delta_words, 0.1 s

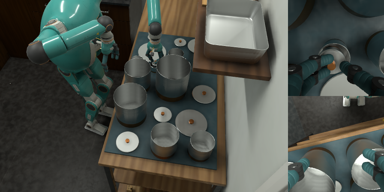R -168 935 934, 0 100 0, 36 0 93, 82, tips 0 -50 146, 12 49 147, -12 49 147. L 65 1120 1140, 2 100 0, -96 1 29, 11, tips 0 14 145, 12 -12 146, -12 -16 147. Base. Camera 2051, 0 79 61, 100 0 0

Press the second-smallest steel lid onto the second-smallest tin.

R right 0 open 1t500499500i500500500m500500500 L up 9 tipaway 0 close 1t500499500i500500500m500500500 B500500500
